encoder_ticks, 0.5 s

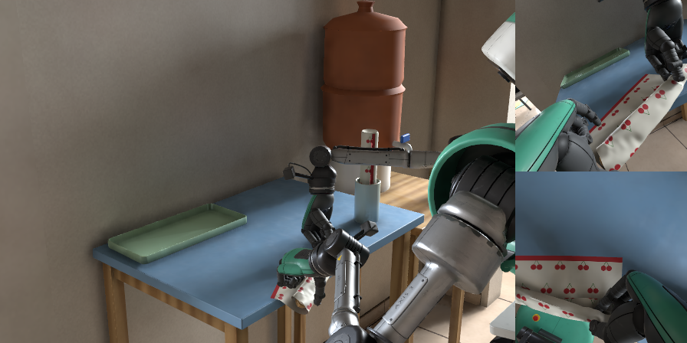R joints 73 17 -64 55 74 -93 42, 534 -66 24, -73 21 -65, 67 0 -75, 2, tips 15 33 125, 17 56 127, 6 44 66, -10 41 59, -22 41 54. L joints 23 45 -45 124 4 -60 67, 481 99 15, 25 -23 -94, -97 -2 -26, 47, tips 15 -4 124, 15 -89 125, 7 -43 74, -10 -41 66, -22 -40 59. Torso joints 234. Base. Camera -282 1044 665, 65 -70 -31, -73 -68 -1
2876,2238,1315,2677,2893,985,2525,2,15,33,125,17,56,127,6,44,66,-10,41,59,-22,41,54,2312,2561,1535,3464,2089,1363,2811,47,15,-4,124,15,-89,125,7,-43,74,-10,-41,66,-22,-40,59,234,0,0,2048

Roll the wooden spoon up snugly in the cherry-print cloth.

2876,2238,1315,2676,2893,985,2525,0,16,41,123,17,45,123,6,44,66,-11,41,59,-21,41,54,2235,2540,1525,3408,1832,1501,2918,47,15,-4,124,15,-89,125,7,-43,74,-10,-41,66,-21,-40,59,234,0,0,2048
